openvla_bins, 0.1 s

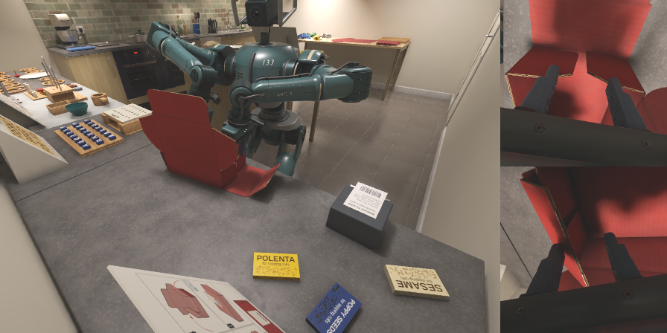R -215 -110 780, -37 76 54, 83 53 -18, 49. L -47 -32 725, -12 77 63, -51 49 -70, 57. Base. Camera 480, -1 -82 -58

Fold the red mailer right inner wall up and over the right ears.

131 131 128 118 139 113 117 128 128 128 128 128 128 133 128 128 128
